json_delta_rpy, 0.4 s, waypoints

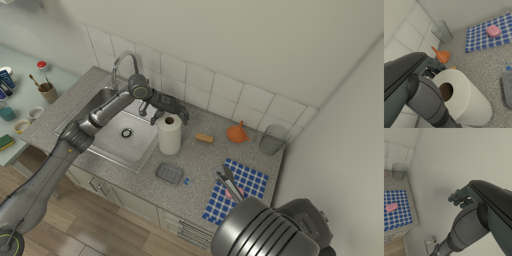R 709 44 630, 0 0 -100, 100 0 0, 114, tips 18 -13 147, 25 124 148, 5 125 149, -15 125 145, -33 123 122. L 690 621 217, 0 0 -100, -97 26 0, 114, tips 18 19 144, 25 -130 145, 5 -131 146, -14 -131 141, -34 -129 119. Camera 508 31 1088, 26 50 -83, 93 -35 7

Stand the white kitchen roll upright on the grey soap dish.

{"right": {"position": {"x": -0.4, "y": -0.2, "z": 0.2}, "rotation": {"roll": 0.1, "pitch": -0.1, "yaw": 0.0}}, "left": {"position": {"x": 0.2, "y": -0.4, "z": -7.1}, "rotation": {"roll": 0.0, "pitch": -0.1, "yaw": 0.0}, "thumb": {"thumb_x": 0.1, "thumb_y": -1.0, "thumb_z": 0.5}, "index": {"index_x": 0.0, "index_y": 0.5, "index_z": -0.2}, "middle": {"middle_x": 0.0, "middle_y": 0.0, "middle_z": 0.1}, "ring": {"ring_x": -0.1, "ring_y": 0.2, "ring_z": 0.1}, "little": {"little_x": 0.1, "little_y": -0.8, "little_z": -0.5}}}
